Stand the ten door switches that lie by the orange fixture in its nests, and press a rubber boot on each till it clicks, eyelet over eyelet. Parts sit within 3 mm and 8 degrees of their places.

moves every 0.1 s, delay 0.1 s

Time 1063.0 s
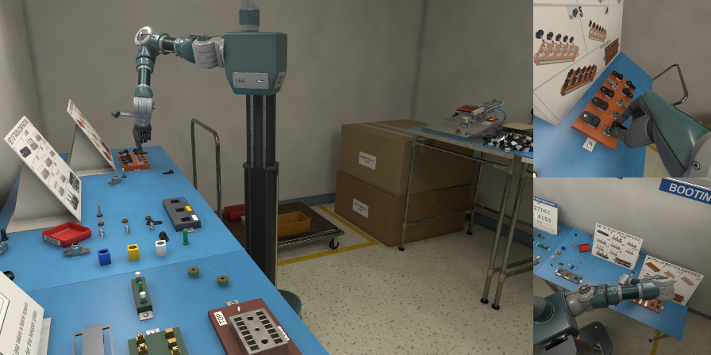C518 R365604660500600500459500591000t516537624i516559624m507545563r490543556l478542551e378494690

hold
hold
hold
hold
R502502499500499500500
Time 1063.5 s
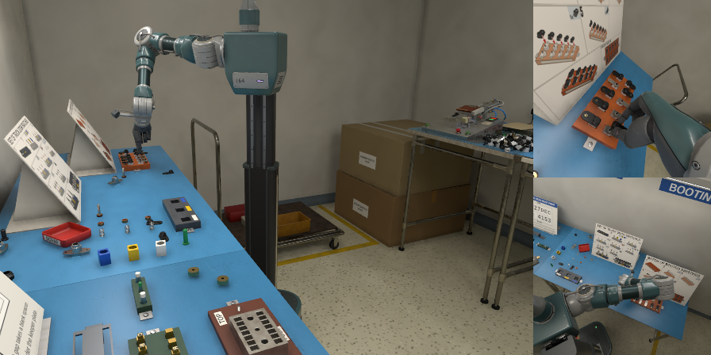C518 R365604660500600500459500591000t516537624i516559624m507545563r490543556l478542551e377494690

R502504499500498500500
R502505499500497500500
R501505500500497500500
R502505500500497500500
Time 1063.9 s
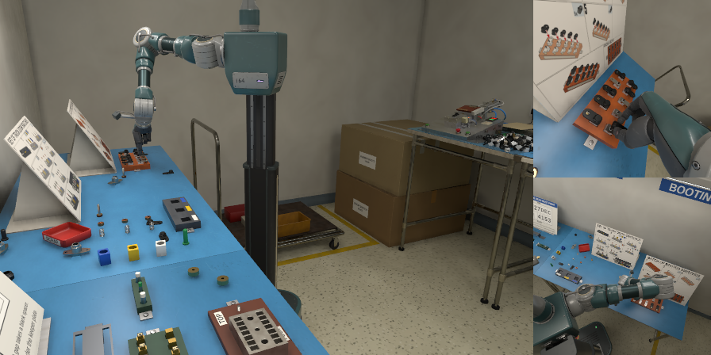C518 R365606660500600499456501590000t516537624i516559624m507545563r490543556l478542551e377495688

R501506499
R501506499
R501505499
R502505500e494499491
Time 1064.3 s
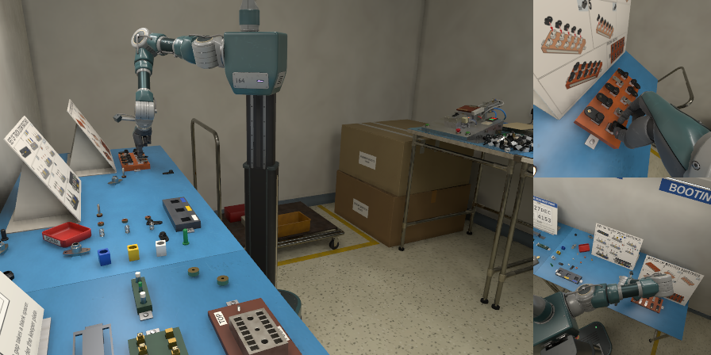C518 R365609660500600499454501589000t516537624i516559625m507545563r490543556l478542551e375495687

R501505500
R501506499
R501505499t500510497e495503491
R501505499e494502489
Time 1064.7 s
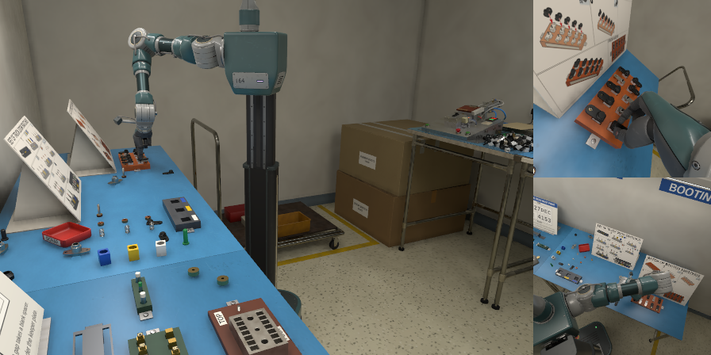C518 R365611660500600499455501589001t516536624i516559625m507545563r490543556l478542551e373496683

R501504500e495501490
R501504499e495500491
hold
R501503500
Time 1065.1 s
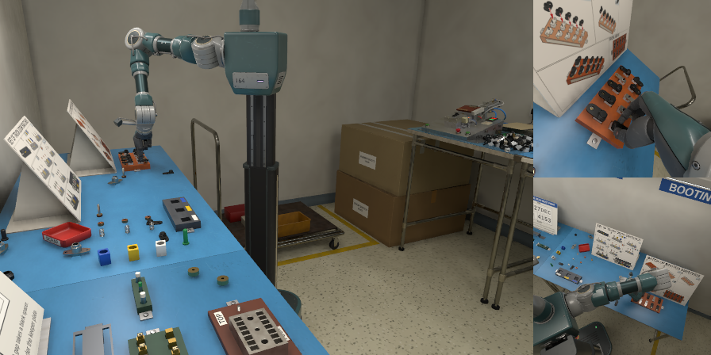C518 R365612660500600500454500589001t515536624i516560625m507545563r490543556l478542551e371496680

R501503500
hold
hold
R501500500
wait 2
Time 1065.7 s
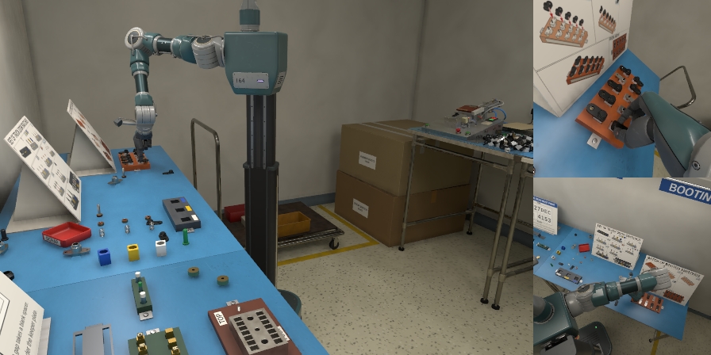C518 R365612660500600499454501589001t515536624i516560625m507545563r490543556l478542551e371495680

hold
R501500500
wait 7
Rt502508497i501492498
Rt500503499i500497499
Rt500499500i500501500
Rt500499500
Rt500499500i500502500
Rt500498500i500502500
Rt500494500i500506500m500500501r500500501l500500501
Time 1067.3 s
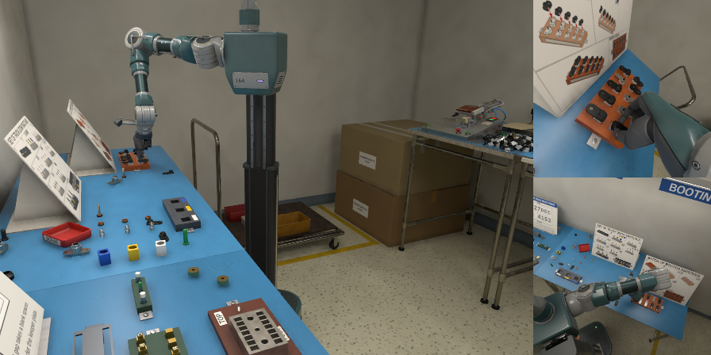C518 R365612660500600499455501589004t515534624i516561625m507545563r490543556l478542551e371495680

R501499499t500489500i500508501m500500504r500499504l500498504
Rt500492500i499506501m500500506r500497505l501497504
Rt500496500i499502500m500500506r500498506l500499504
R501499500m500500506r500500504l500500502
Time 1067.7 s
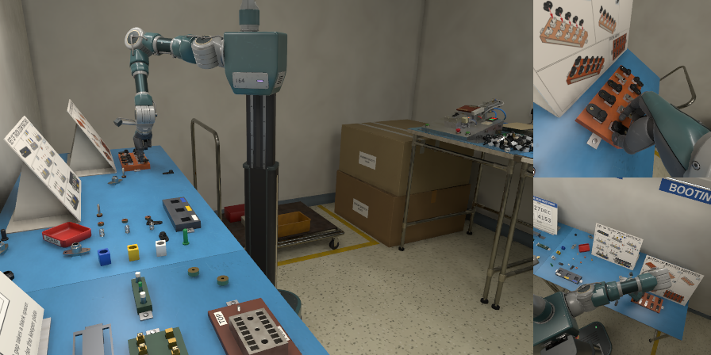C518 R365612660500600499454501589017t515525624i516569626m507544567r490541559l478540554e371495680

R501490500m500500502r500500504l500500502
R502480498m500500502r500500502
R503483484501497501500m500500502r500500502l501500502
R502493466500495501500r500500502
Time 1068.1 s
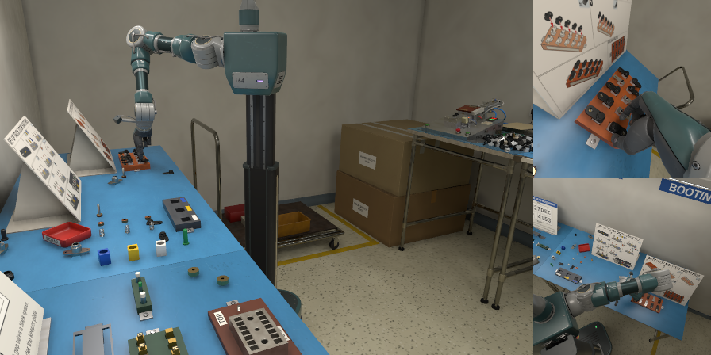C518 R365608659500600499455501589017t515524624i515569625m507544571r490540564l478539557e373493682

R502500448500492501500l501500502
R504502439500491501500m499499501
R508501436500489501500
R510500437500488500500m500500501l500500501
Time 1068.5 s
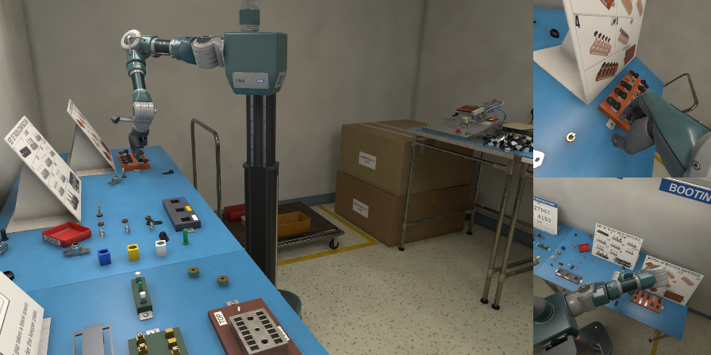C518 R366607641499600500446500584017t515525624i515569625m506544573r490540566l479539559e367499673

R512499438500487500500
R514498438500487500500
R516497439500487499500
R517497440500486499500e496516451
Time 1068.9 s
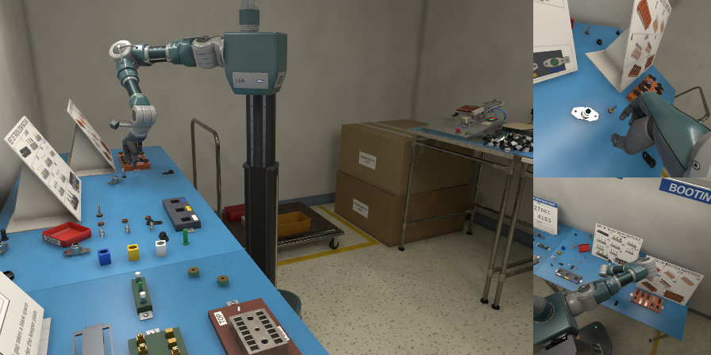C518 R371607614499600500431500573017t515524624i515569625m506544574r490540566l479539560e361510654

R519496441501485499500
R520495440501485500500
R523495442501484500500
R524495443501484499500
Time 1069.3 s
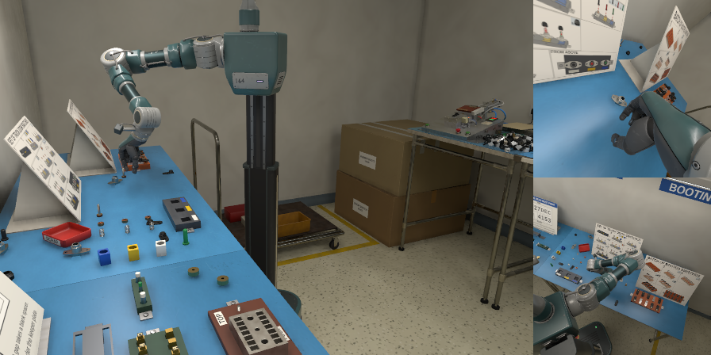C518 R379605589500600501418500557017t515524624i515569625m507544574r490540566l479539560e361517632

R525495443501484499500
R526495443501483499500
R527494443501483500500
R528495445501483500500
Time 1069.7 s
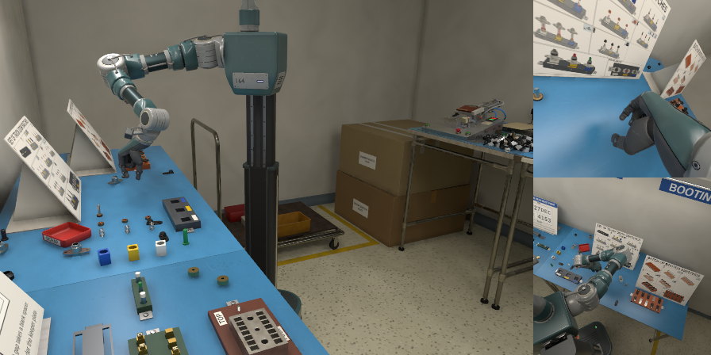C518 R389604564501600504407500536017t515524624i515569625m507544574r490540566l479539560e366521611

R529496445500482500500e522499456
R530497446500482500500
R531497446500482500500
R533499446501481500500
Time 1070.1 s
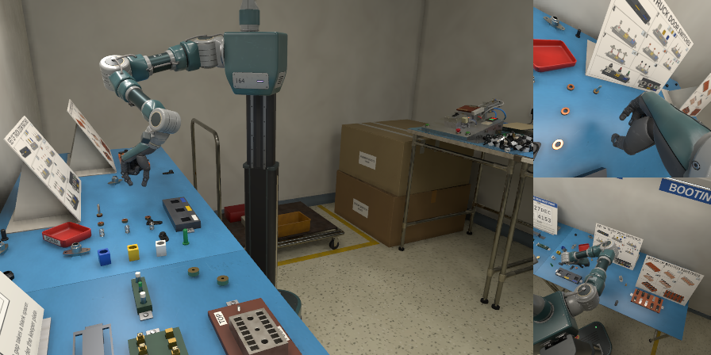C518 R400602541500600505401500511017t515524624i515569625m507544574r490540566l479539560e376521592

R534500446500481500500
R534503448499481500500
R534507449498481500500
R534511450498481499500
